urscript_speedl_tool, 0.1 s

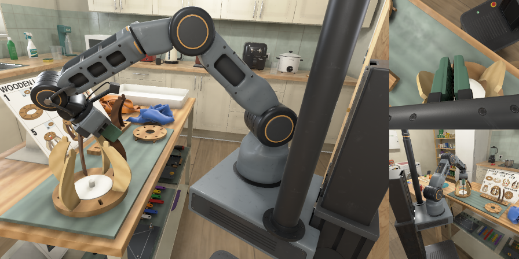R -212 285 582, 55 73 41, 60 -1 -80, 6. Base. Camera 466, 2 41 91, 100 -6 0

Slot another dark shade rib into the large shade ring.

speedl(in_tool([-0.023, 0.001, 0.023, 0.00, 0.00, 0.00]), a=5)
rq_move(255)
set_base([0.000, 0.000, 0.00])
